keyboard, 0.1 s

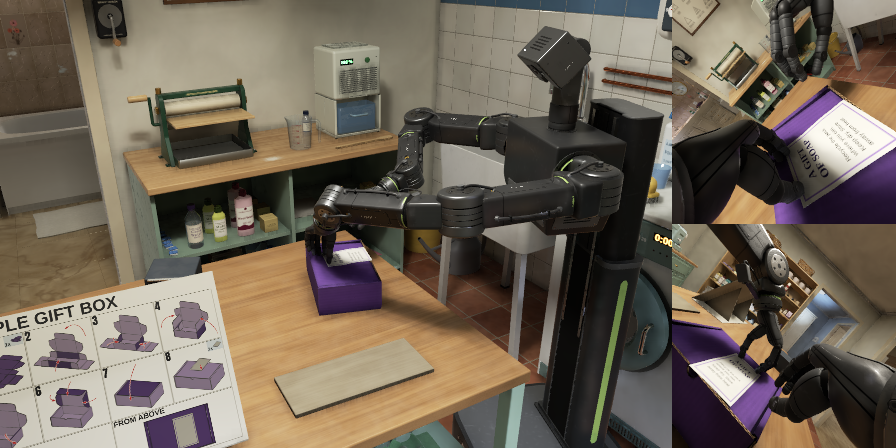R 38 637 1421, -44 86 -27, -78 -51 -35, 12, tips 13 27 104, 18 52 106, 3 51 105, -10 52 102, -23 53 91. L -43 678 1325, -3 100 -1, 32 0 -95, 36, tips 13 -16 105, 18 -64 105, 4 -64 106, -11 -64 103, -23 -66 92. Base. Camera 765, -1 41 91, 100 3 0

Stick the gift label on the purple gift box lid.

R> a4 f4 s3 i2 e3 l5 L> j1 z3
